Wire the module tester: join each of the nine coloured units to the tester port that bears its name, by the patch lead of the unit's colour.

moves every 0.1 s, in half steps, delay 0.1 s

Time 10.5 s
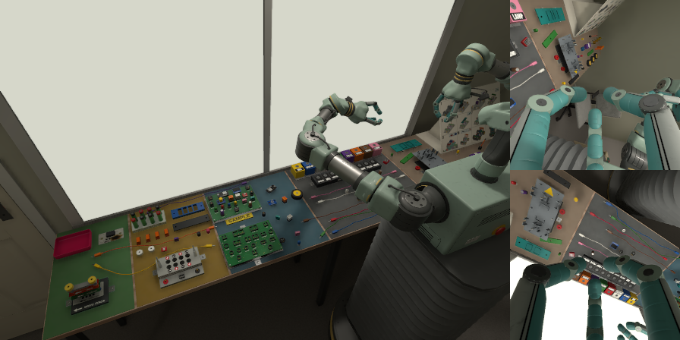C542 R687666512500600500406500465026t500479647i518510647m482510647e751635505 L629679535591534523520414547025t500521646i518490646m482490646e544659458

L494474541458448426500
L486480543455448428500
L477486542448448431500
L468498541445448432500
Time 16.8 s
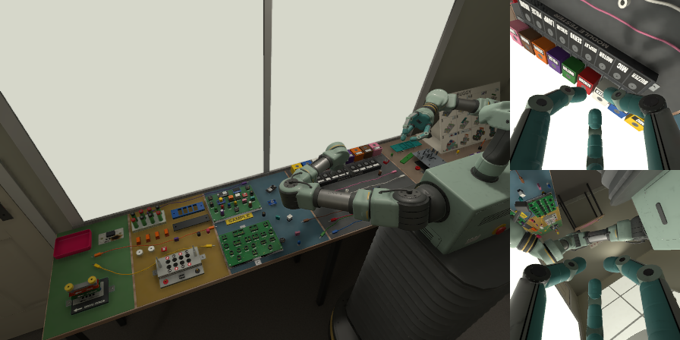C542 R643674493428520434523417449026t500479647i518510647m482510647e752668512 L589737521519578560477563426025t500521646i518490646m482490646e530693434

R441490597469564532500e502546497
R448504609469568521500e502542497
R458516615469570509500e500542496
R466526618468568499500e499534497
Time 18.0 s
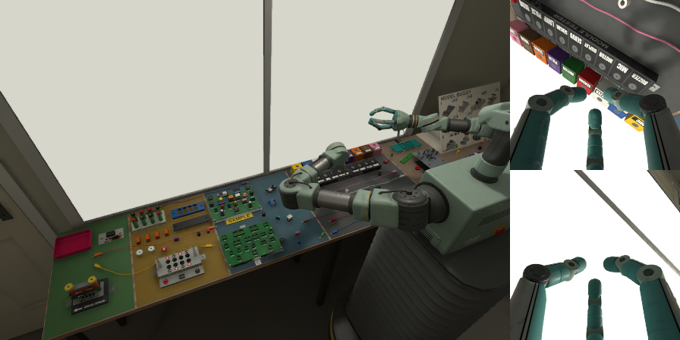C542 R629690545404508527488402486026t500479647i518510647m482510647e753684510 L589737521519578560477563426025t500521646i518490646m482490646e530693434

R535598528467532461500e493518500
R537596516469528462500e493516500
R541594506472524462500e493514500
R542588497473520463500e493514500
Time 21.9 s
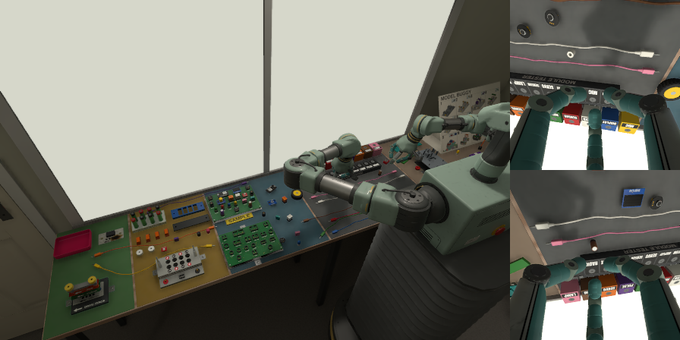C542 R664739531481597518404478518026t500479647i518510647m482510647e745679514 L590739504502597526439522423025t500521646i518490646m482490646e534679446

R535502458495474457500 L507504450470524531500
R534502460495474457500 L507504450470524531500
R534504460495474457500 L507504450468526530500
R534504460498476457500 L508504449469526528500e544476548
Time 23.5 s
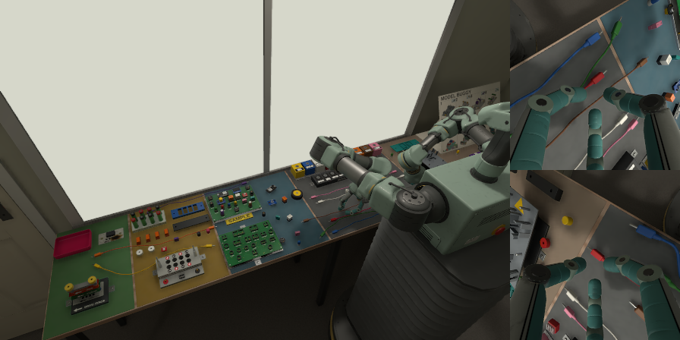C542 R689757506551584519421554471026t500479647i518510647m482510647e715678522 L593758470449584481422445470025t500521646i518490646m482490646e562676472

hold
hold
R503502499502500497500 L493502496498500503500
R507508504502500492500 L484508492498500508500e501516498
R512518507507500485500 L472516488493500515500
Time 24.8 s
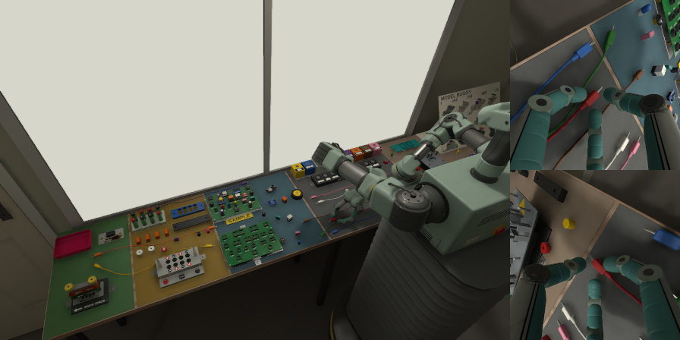C542 R693766509562575523430566474026t500479647i518510647m482510647e709685521 L584767467438574476431433474025t500521646i518490646m482490646e564683472

hold
R501502498
Ri500503501m499502501 Li501498501
Rm499503501 Lm499497501
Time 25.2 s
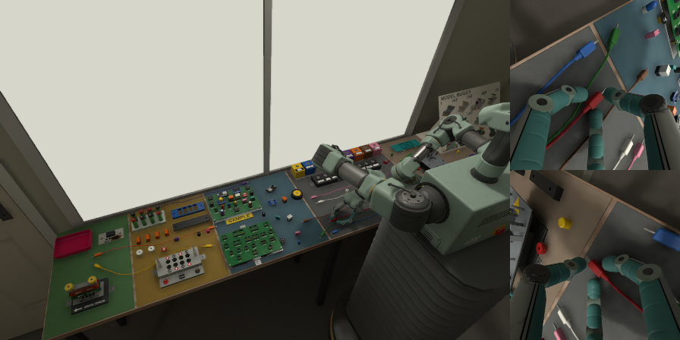C542 R693768509562575523430567474025t500479647i518508646m482508646e709686521 L584768467438574476431433473024t500521646i517491646m482492646e564685472

Ri500504501 Li501497501
Rm499504501
R501502498i500505501 L499502497i502496502m499496502
Rt500508500i493499501m507499501 Lt500492500i494502501m506501501
R501504498t500502500i498501500m502501500 L499504497t500498499i499499500m502499500
Rt500506498i492497497m508497497 Lt500493498i492503497m508503497
Rt500511495i485494493m514493493 Lt500489495i486506493m514506493
Rt500515493i482492491m517492491 Lt500486494i483508491m517508491
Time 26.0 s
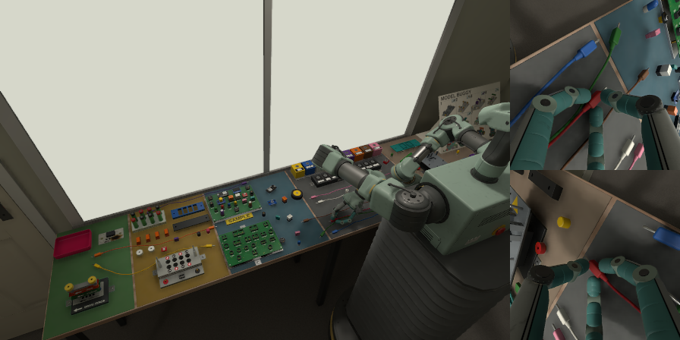C542 R693769509562575523430567474014t500484646i513506645m487506645e709687521 L584769467438574476431433474013t500515645i513494645m487494645e564685472

Rt500511495i485493492 L499498497
Ri485495492m515495492
Rt500504498
Rm515495492
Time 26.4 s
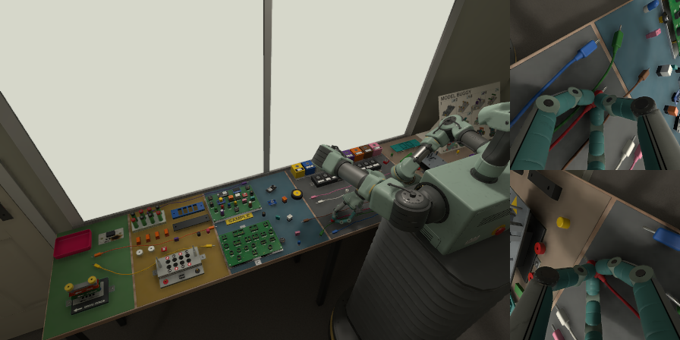C542 R693769509562575523430567474005t500493642i511503644m489503644e709687521 L584769467438574476431433474004t500508642i511497644m489497644e564686472

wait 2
Ri484496492
Rm516496492
Ri484496491
R499492497m516496491 L501492498501500498500
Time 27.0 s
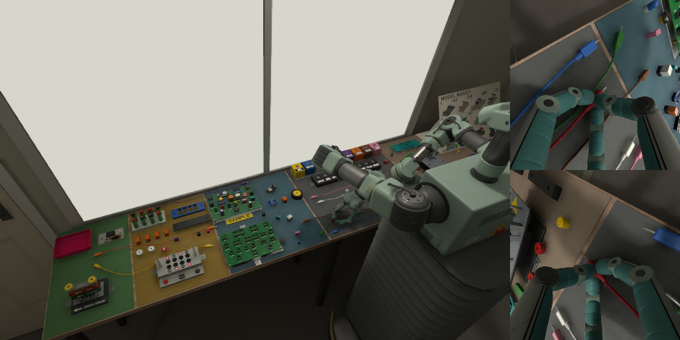C542 R693769509562575523430567474005t500493642i511503644m489503644e709687521 L584769467438574476431433474004t500507642i511497644m489497644e564685472

R499480497498500503500t500503499 L501480498503500495500
R498464496498500508500 L503464499503500490500
R498448496495500511500e536466506 L503448499505500489500e466462486
R496442495496500514500i483497491 L505444499506500487500
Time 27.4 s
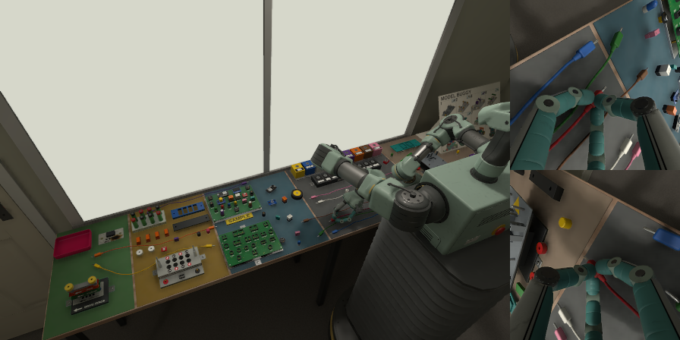C542 R693767509561576523429565474004t500493642i511503644m489503644e710685521 L584767467439576477429435473004t500507642i511497644m489497644e563683471

R496446495494500513500 L504448498505500489500
R498460496497500510500m517496491 L503462499503500490500
R499476497 L501476498
Rt500502499
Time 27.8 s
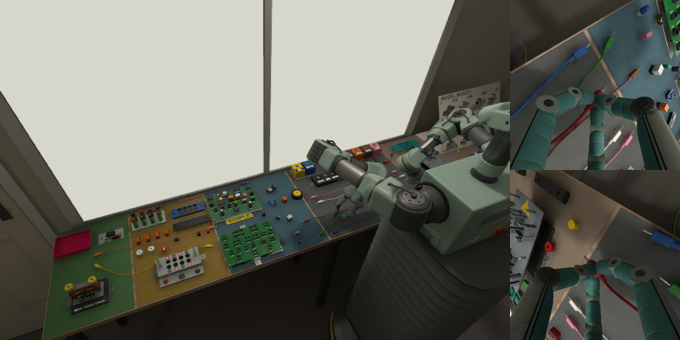C542 R692759508556581521425559472004t500493643i511503644m489503644e716679522 L585759467444580479425441471004t500507642i511497644m489497644e558677469

Rm517497491
hold
R499498497 L501498498
R499496497i483497491 L501496498
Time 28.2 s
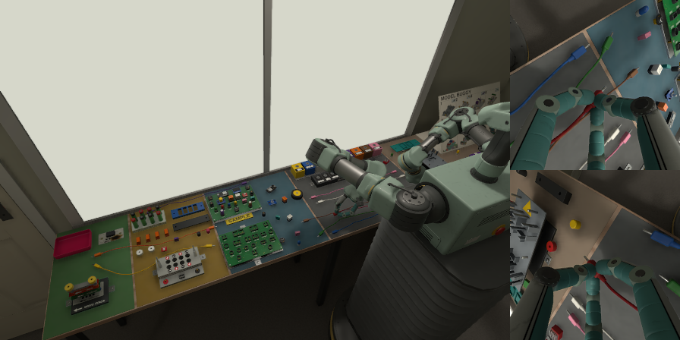C542 R692758508555581520424559472004t500493643i511503644m489503644e716678522 L585758467446581479424442471004t500507642i511497644m489497644e557676469

R498482499501502505500 L500484500504498498500
R495464501501506510500i482498490 L500466504508494495500
R491432504503512518500m518497490 L498436511513490489500
R483408509505516526500 L500412519519486484500
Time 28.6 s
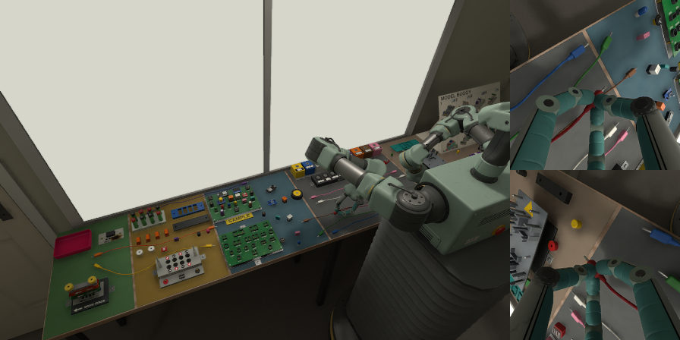C542 R692755509553583520422556473004t500493642i511504644m489503644e717676522 L585755468447582480424443469004t500507642i511497644m489497644e557674469

R470402515505520534500t500501499e558434493 L499404537525482478500e447434456
R458412523507522539500 L500412554530480474500e444450450
R444434531506524544500 L501434575533478473500e449480453
R433454537508524545500t500501500 L501452592533476473500e456500461
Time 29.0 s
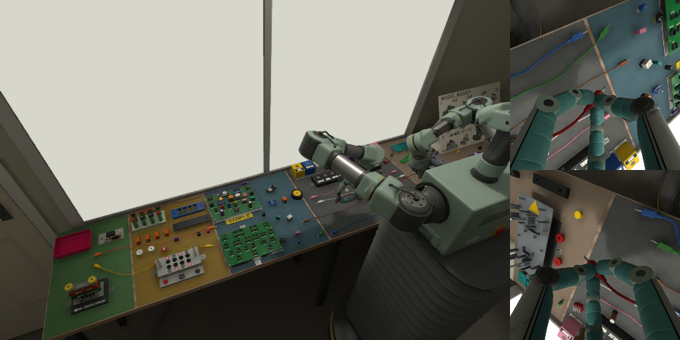C542 R686741512539591518410541484004t500493642i511504644m489503644e726665521 L586741474459590487422458454004t500507642i511497644m489497644e549663463

R427468540506524544500 L502466602533476473500
R423472542506524544500 L500470605534476471500
R424476540508524545500 L501478603535478472500
R425476539508524545500 L502478602535478472500
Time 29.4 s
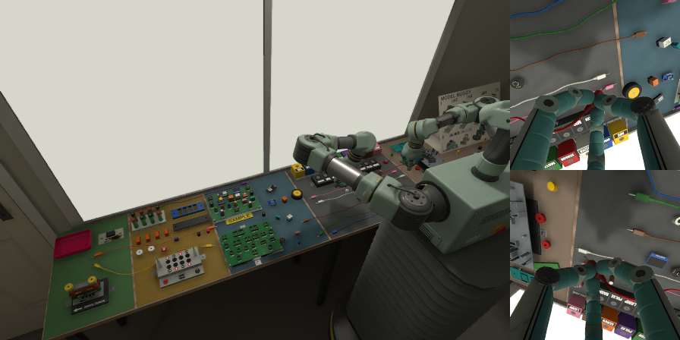C542 R674736519518597517402518498004t500493643i511504644m489503644e731665520 L587736491475597500424480438004t500507642i511497644m489497644e543663457

R425474539508524545500i481497490m519497490 L503474603535476472500
R425474539507526546500 L503474603535476472500
R424474540507526546500 L503476603535476472500
R424474540507526546500t499500500 L503476603535478472500
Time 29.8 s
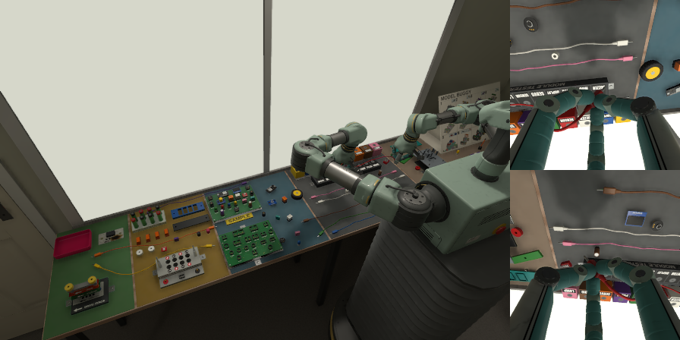C542 R661732525496598520401493513004t500493643i511504644m489504644e733668519 L587732509489598516432505427004t500507642i511497644m489497644e540668455

R422476539508524545500e496542500 L503476603535478472500e503548502
R423476538508524545500 L503476603535478472500
R423476538508524545500 L503476603535476472500
R425476539508524545500i481498489 L503476603535476472500
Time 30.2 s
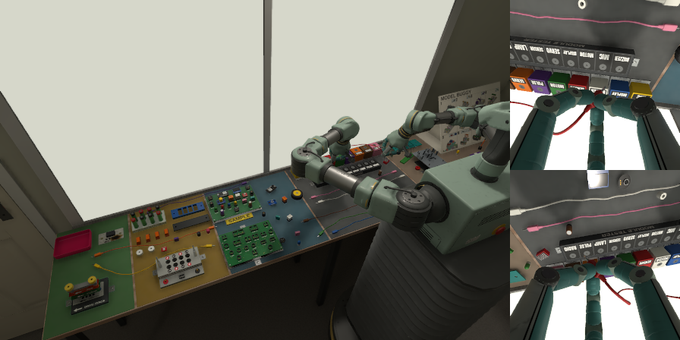C542 R648729533475593526409468526005t500493643i511504644m489503644e733674519 L588729527501594534445529422004t500507642i511497644m489497644e540674455

R426484537508524545500 L504478601535476472500
R429502536508524545500 L505486599535478472500
R436536536506524544500t500499501i482498490m519498490 L503510591535478472500
R449570534507522542500 L503540579534478471500
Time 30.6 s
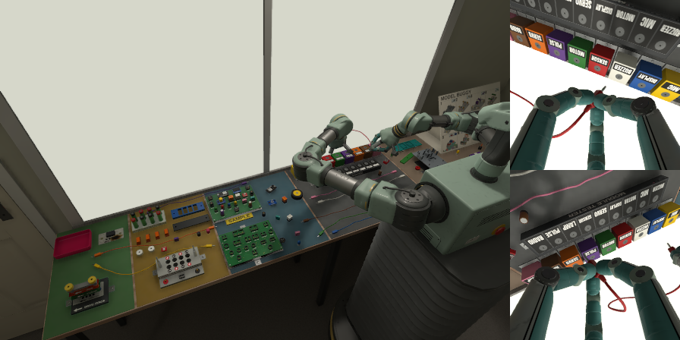C542 R635727539457583535424446535004t500493643i511504644m489504644e731681519 L589726544509585552461551423004t500507642i511497644m489497644e543681456

R461598530506520536500 L503572565532480475500
R471610525506516529500 L505590550528482477500
R477604519504510521500i481498490 L506592536521486485500
R481590516503506514500 L507584527513492489500
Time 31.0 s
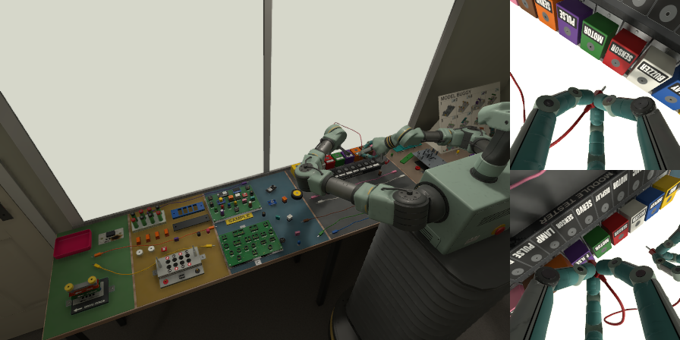C542 R628741545446573543440431541005t500492643i511504644m489504644e730698515 L590737556514573567478568430004t500507642i511497644m489497644e546694456

R484570511 L506566520
R488554509 L503552514
R491532504 L505530508
L502516501
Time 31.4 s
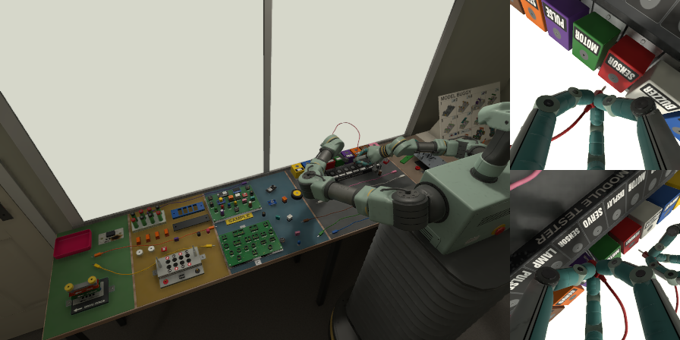C542 R625753548444570544444428542005t500492643i511504644m489504644e728708511 L590748560515570570482571432004t500507642i511497644m489497644e550704455

hold
hold
hold
R501502494 L501500494
R502504492 L501504491
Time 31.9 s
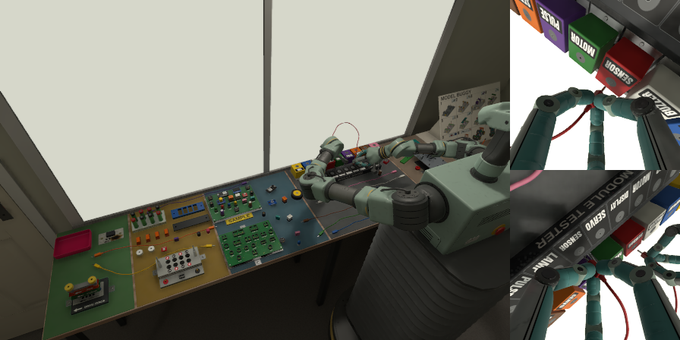C542 R625755548444570544444428542005t500492643i511504644m489504644e727710511 L591749560515570570482571432004t500507642i511497644m489497644e551705455

R505508489501500498500 L503508488503500499500
R505506489m519498489 L501508487
R504506493 L500508493
R500504500 L498504499
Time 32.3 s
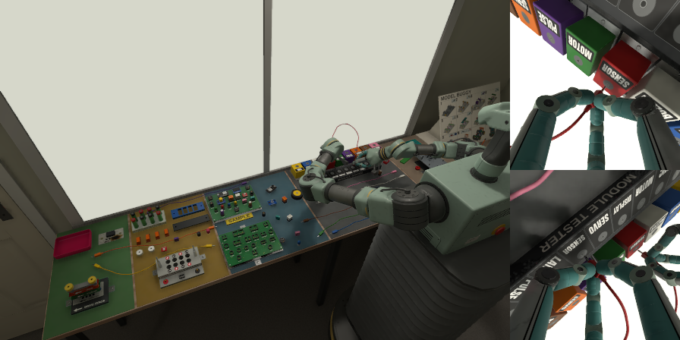C542 R625756547444570544444429541005t500492643i511504644m489504644e728711510 L591751559515570570482572433004t500507642i511497644m489497644e551706454

R500504504i481499490m519498490 L497502505
R497504505t500499500 L499502506
R499504502 L498504503
R498506499 L500506500
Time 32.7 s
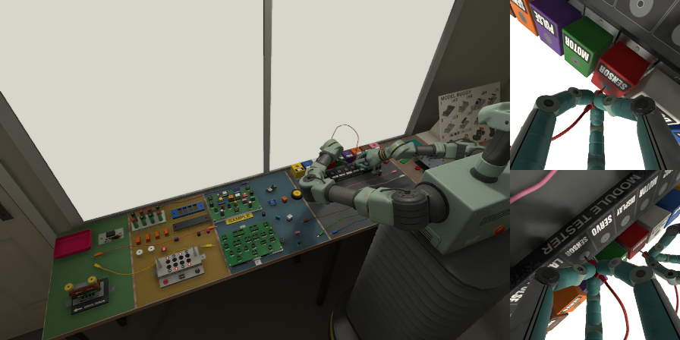C542 R625757547444570545443429541005t500492643i511504644m489504644e727711510 L590752560515569571483572433004t500507642i511497644m489497644e551707454

R499508497 L500508496m515505492
R499510497 L502512497
Rt500506497i486494492m514494492
R501506498498500499500 L501508498
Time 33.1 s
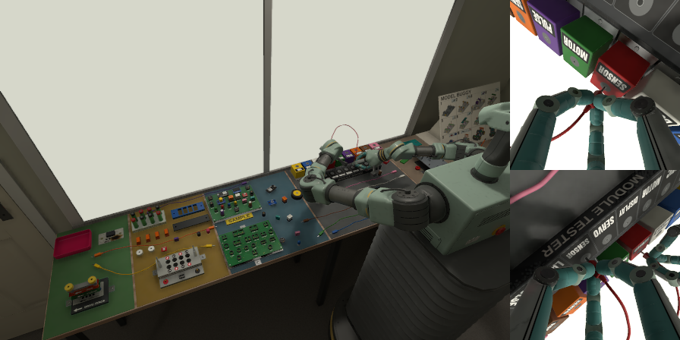C542 R625758548444570545444428541006t500491643i511504644m489504644e727712510 L590753560515569571482572433004t500507642i511497644m489496644e552707454

hold
Rt500503498i485495492m515495492 Lm515506492
hold
hold
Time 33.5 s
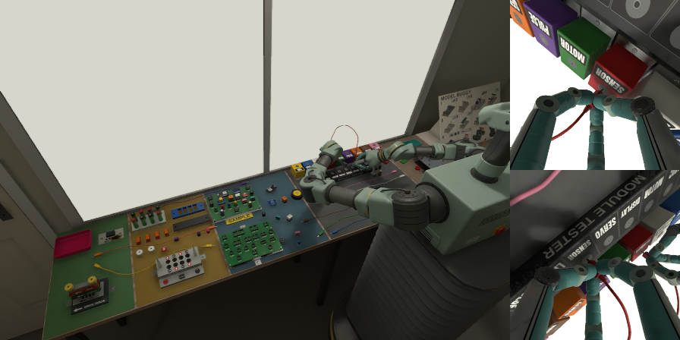C542 R625759548444570544443429542004t500493642i511503644m489503644e727712510 L590754560515569571482572433004t500507642i511496644m489496644e552708454

R499506497t500509495i478491485m522491485 L501508498t500491494i479510486m522510485
R499512497t500511493i475490482m525490482 L501514498t500488493i476511483m524511482
R499520497 L501520498m525512482
R501524498i474490482m525490482 L501524498i476511483
R501528498t500509495 L500528500
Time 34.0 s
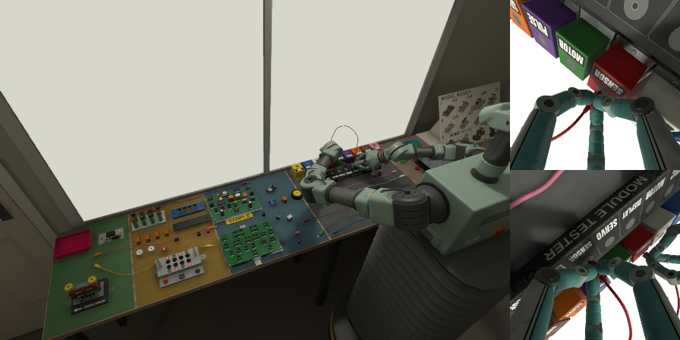C542 R625760548444570545444429541002t500495641i511503644m489503644e727713509 L590754560515569571482572433002t500505641i511497644m489496644e552708454

R500530500 L502532501t500490494
R500530500t500507496i474489481m526488481 L501530503t500492495i475512482
Rt500504497
Rt500504498m527488481 L502518501t500495497m526511481
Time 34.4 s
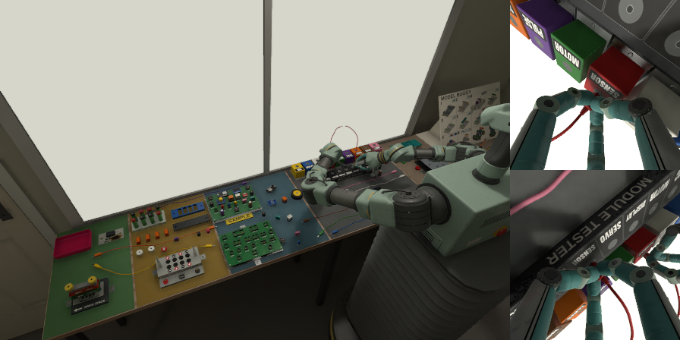C542 R625762548444569545444428541001t500498640i510504644m489504644e727714509 L590756560515569571482573434000t500502640i511496644m489497644e553710454

Rt500506496i477488483m524488483 Lt500495497i477509484m524508484
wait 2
R499512497 L502506501
R499506497t500505497i482491488m519491488 L502502501m522509484
R499504497t500502499i493497497m507497497 L502500501t500501500i484506490m516505490
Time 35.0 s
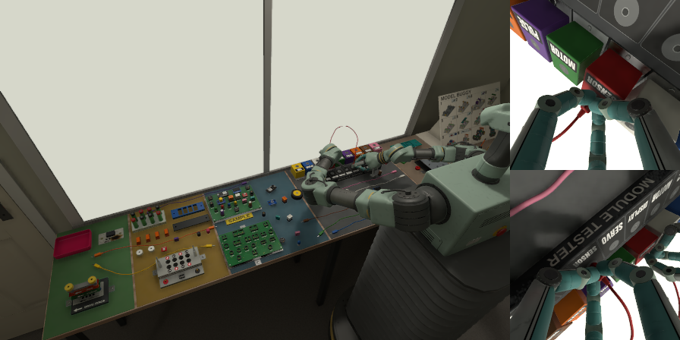C542 R625762548444570545444428541000t500498639i510504644m489504644e727714509 L590757559515569571482573434000t500500638i510499643m490500643e553710454

R499502497t500499500i500501500m500501500 L502498501t500512505i497498499m502498499
R499500497t500498500i502501500m499501500 Lt500519508i507492503m492492503
R501496498t500496501i502502500m498502500 L502496501t500519508i509491504m491491504
Rt500496501i502502500m498502500 L501494498t500517507m494490503
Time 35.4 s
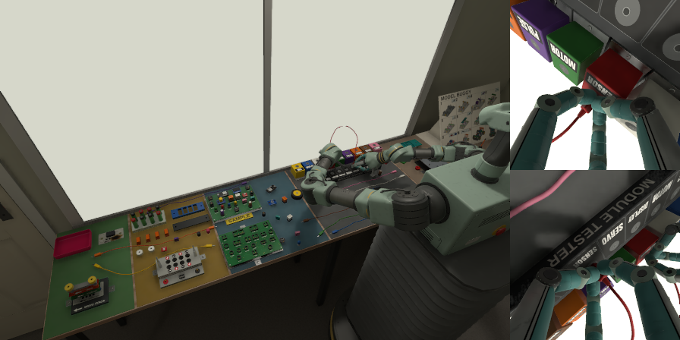C542 R625762548444570544443429542004t500498639i512505644m487505645e727714509 L590757560515569571482572433004t500506640i512499644m487500643e553710454

R501490498i502502500 L500498496t500515506i504495502
R506486494i501501500 L498494487t500516506
R512478488t500499500 L496488479t500517506
R520468482t500493503i502502501m499502501 L494476468t500517505
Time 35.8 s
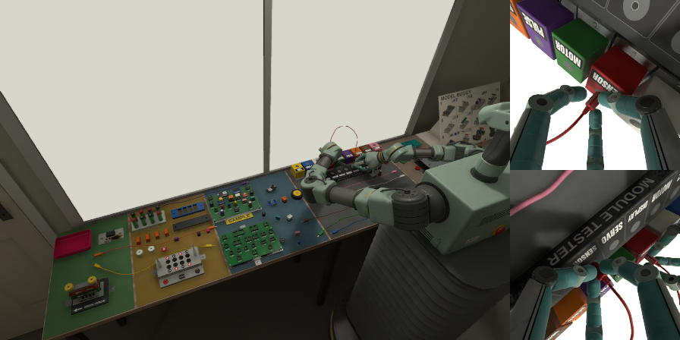C542 R625762548444570544443429542010t500494640i514507644m485506645e727713509 L590756560515569571483572433021t500514644i518490647m482490646e553709454

R525458478t500490505i503502501m498503501 L493466461t500516505
R529448475t500489506i503503502m497503502 L491454457
R530444474t500492503i503502501e533468508 L493446458
R526450476t500495502i502502501 L494448464t500497499
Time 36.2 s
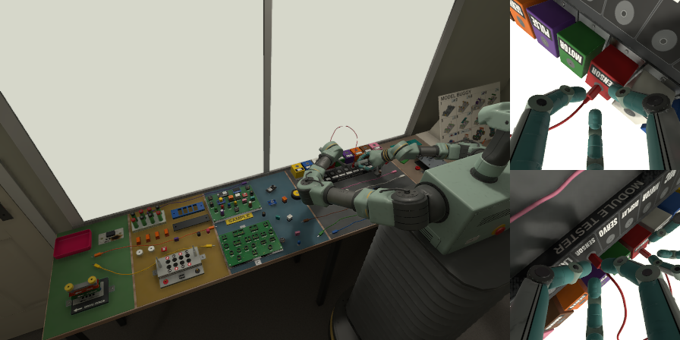C542 R629756545444570544443429542019t500485644i516509645m484509646e731711509 L589751555515569571482572433032t500530649i518489647m482490646e548708451

R520460482t500497501m499501500 L496460472t500491497
R512476488 L499476483t500490497
hold
R502494497
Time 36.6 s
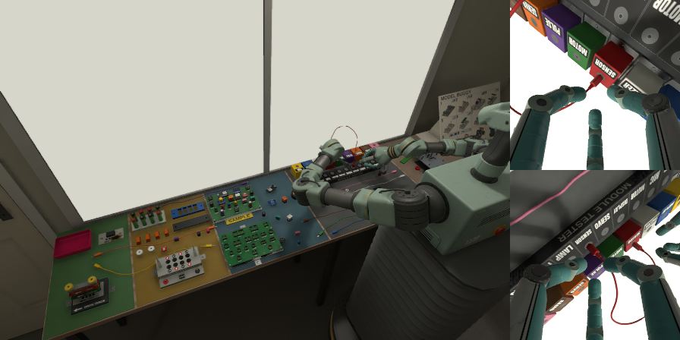C542 R632749542444570544443429542025t500480646i518510646m482510646e735707510 L588745550515569571482572433028t500524647i518489647m482490646e544705448

hold
hold
hold
R508488491501498498500 L498486487499500502500
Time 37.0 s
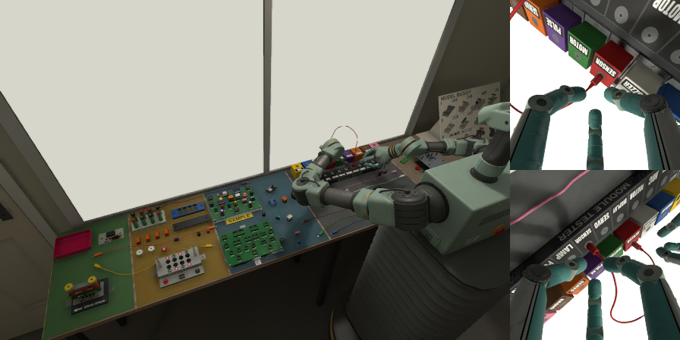C542 R633749542444570544443429542026t500480646i518510646m482510646e736707510 L588744550515569571482572433026t500522647i518489647m482490646e544705448

R517476484500496496500 L496476476495502504500
R534458471498492487500 L494458456491506506500
R547446461498488480500 L493450438487510511500e465444488
R552452452496482472500 L494454421481514516500
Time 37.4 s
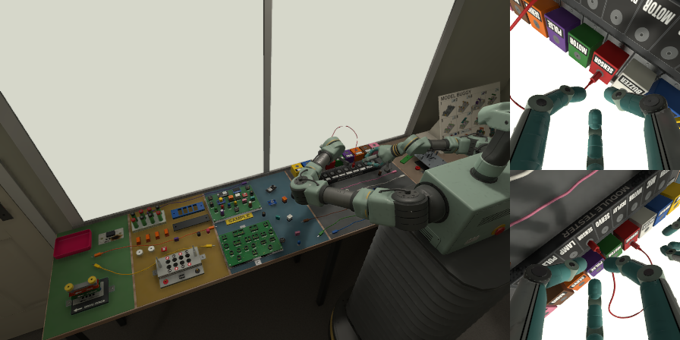C542 R636745539446572543440431540026t500480646i518510646m482510646e737704511 L587741546514572568480570431026t500522647i518489647m482490646e542702447

R552468449497476466500 L498468410475518522500
R547484449496474460500 L502488408471522525500
R543494451496474460500 L504498409468524525500
R541496452494474459500 L506502410467524527500
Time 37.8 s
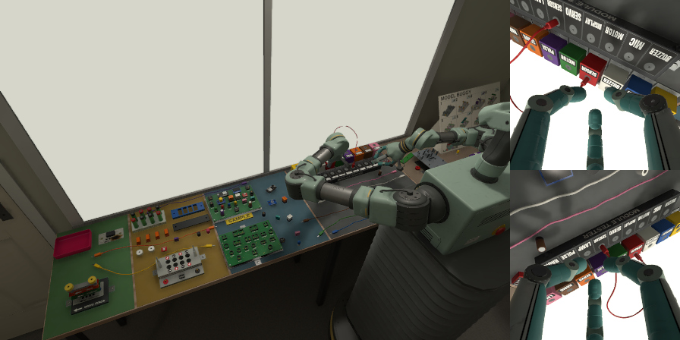C542 R644740531456582535423445533026t500479646i518510646m482510646e741694513 L587736532512581557465557426026t500522647i518489647m482490646e536692445

R541498452496474460500 L507502411467524527500
R541498452497474458500 L508504409467522527500
R542498450497474458500 L508504409467522527500
R541498452495474457500 L508504409467522527500
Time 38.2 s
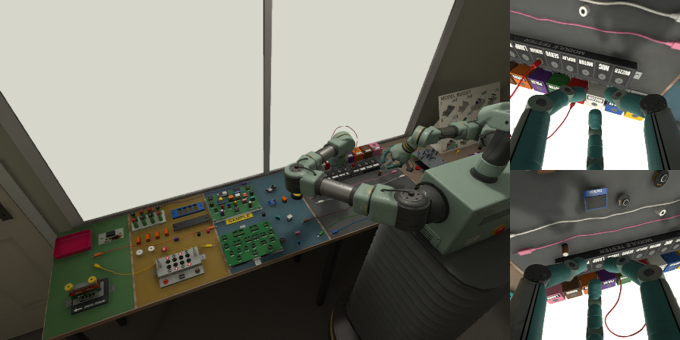C542 R651741523471591528409464521026t500479646i518510646m482510646e739686516 L588737517505591540448537423026t500522647i518489647m482490646e534685445

R541498452495474457500 L507504411468522525500
R541498452495474457500 L507504411468522525500
R541500452496474460500 L507504411468522525500
R541500452496474460500 L508504409467524527500
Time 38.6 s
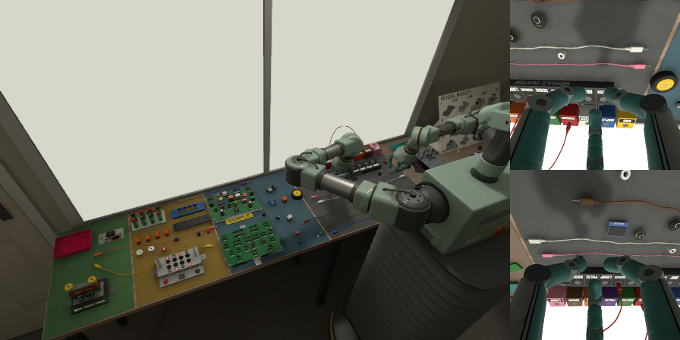C542 R659741516489597523401487508026t500479646i518511646m482510646e733679519 L588739503495597524435515426026t500522647i518489647m482490646e534678447

R541500452496474460500 L508504409467524527500
R541500452495474457500 L510504410469524528500
R542500450495474457500 L509506412469522528500
R542500450497474458500 L509506412469522528500
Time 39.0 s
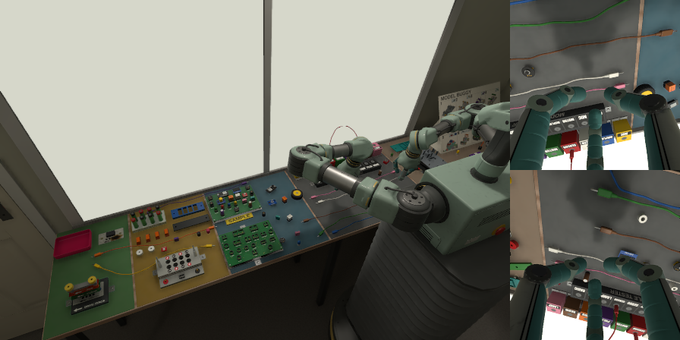C542 R666741508508598520401510493026t500479646i518511646m482510646e726673521 L589740488482598508424492435026t500522647i518489647m482490646e537671451

R542500450496474460500 L508506409467522527500
R542502450496474460500 L508506409468522525500e541480541
R544510447497474458500 L508512409468522525500e546490544
R547530437496474460500 L508532409468522525500e553512548
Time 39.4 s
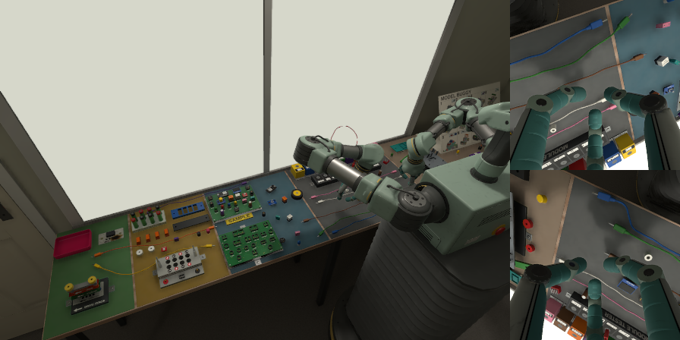C542 R673742500527594521408531478026t500479646i518511646m482510646e716667522 L590741473468595495420470448026t500521647i518489647m482490646e544665458

R552552429496476460500 L507552411470520526500e559534552
R551570428496480467500 L507572420473518521500e556560543
R548574433498484473500 L505578433478514517500e550576533
R536562445499488483500 L504566451486512512500e532568520
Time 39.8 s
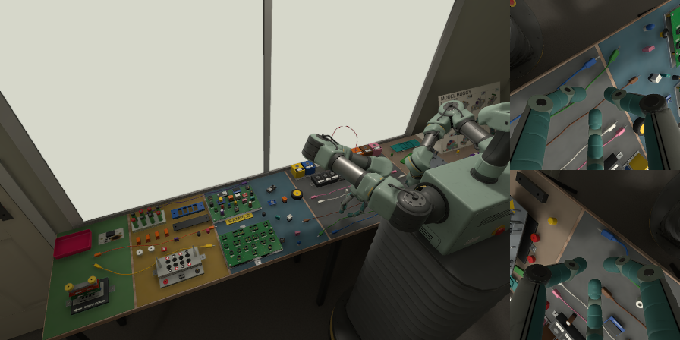C542 R682750489544587524420549466026t500479646i518511646m482510646e701670522 L590750459454587484420452464026t500521647i518489647m482490646e553669466

R525546459498492487500 L502550466489508510500
R516526474 L502528480
L502512489
R503502495
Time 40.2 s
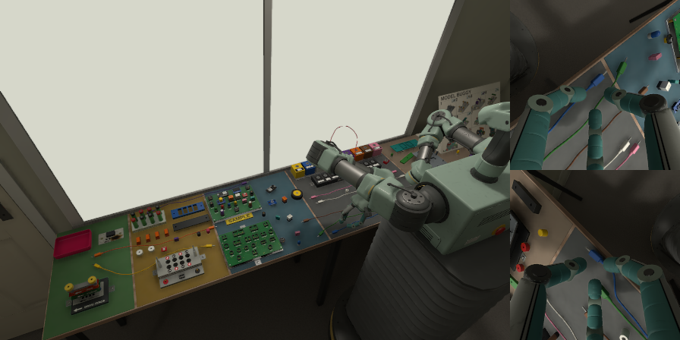C542 R686758483549584525426555462026t500479646i518511646m482510646e693680521 L591758453449584481422445471026t500521647i518489647m482490646e558678469

hold
L501498498
hold
R502500501501500498500 L497500498499500502500
R505504503503500495500 L490504497499498506500
R509512508506500490500 L481512493495494511500
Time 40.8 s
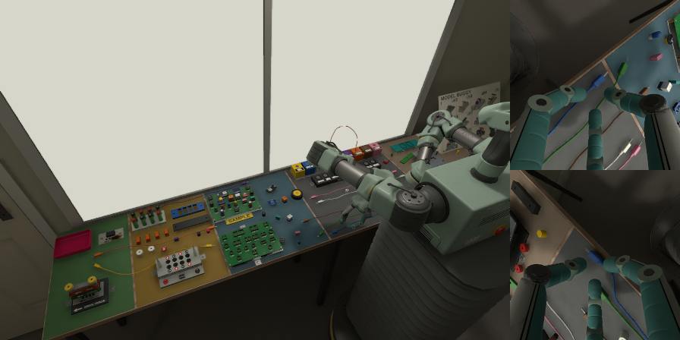C542 R686758483549584525426555462026t500479646i518511646m482510646e693681521 L590758453448583481422445471026t500521647i518489647m482490646e558679469

R512520514509502485500 L470520491494492517500
R516526517511502481500 L465526488491490518500
R516528517510502483500e486530492 L467528489492492516500
R513528513508500486500e494532494 L475530492494494513500
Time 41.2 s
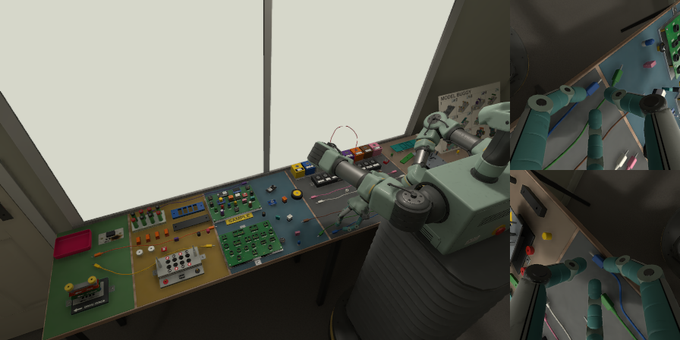C542 R688762486556578528430563465026t500479646i518511646m482510646e690682520 L586762452442578475428437470026t500521647i518489647m482490646e559680470

R509528508e505532496 L484530492
R508528502502500497500 L491528495
R504528500 L496526495
R503522499 L498522496
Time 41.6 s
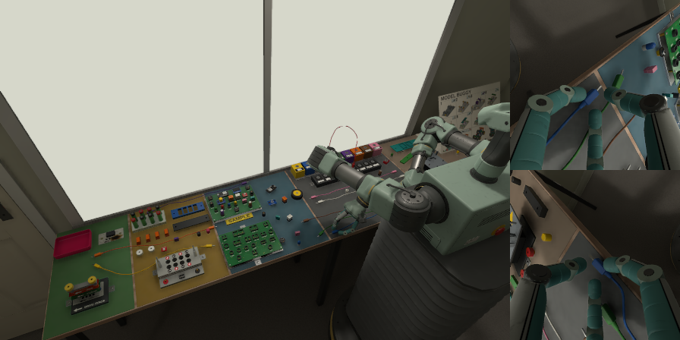C542 R690767487560574530434567467026t500479646i518511646m482510646e689687519 L583767451439575473432433470026t500521647i518489647m482490646e560685469

hold
R501504498 Li500499500
Rm500504501
Li500496501m500497501
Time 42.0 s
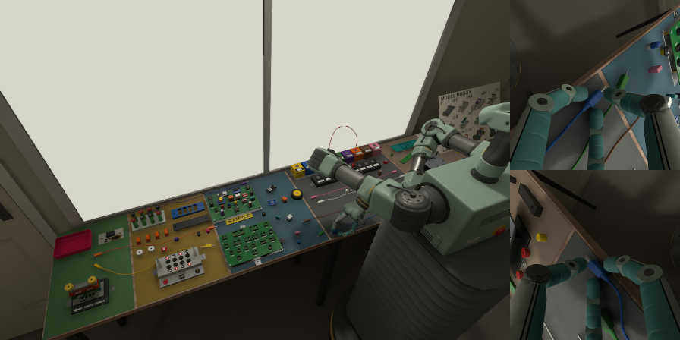C542 R690769488559574530433567467024t500479647i518511646m482507645e690690518 L583769451439575473432433470024t500521647i518492646m482492646e560687469

R501500498t500508500i494496500m506500501 Lt500492500i493501501m506501501
Rt500502499i498499499m501502500 L499502497t500498499i498498500m501498500
Rt500506497i492495496m507499497 Lt500494497i492502497m507502497
R501500498t500509495i486492493m513496494 L499502497t500489495i486506493m514506493
Rt500513494i483490490m516493492 Lt500486494i483508491m517508491
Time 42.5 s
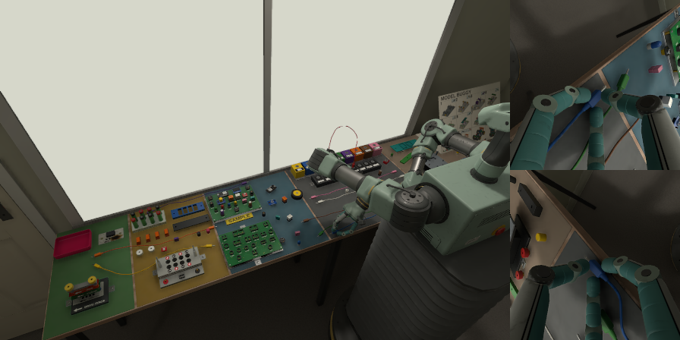C542 R690769488560574530433567467018t500484645i516509646m486506645e690690518 L582769451439575473432433470016t500517646i514494645m485493645e560687469

Rt500509496i484491491m512494494 Lm515507493
Rt500503499i488495494m509497496 Lt500495498
Rt500500501i491498496m507499497
hold
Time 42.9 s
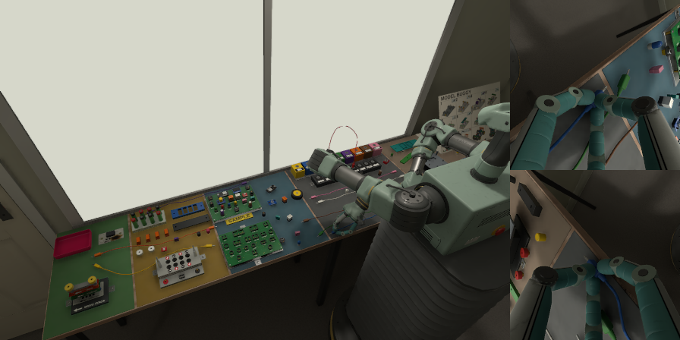C542 R690769488560574530433567467006t500492642i513505644m490503643e690690518 L582769451439575473432433470004t500508642i511497644m489497644e560687469

Rt500501500i490498496m508499496 Li485504492m514504492
Rm509499496
Rt500502499
Ri489497495m510499495
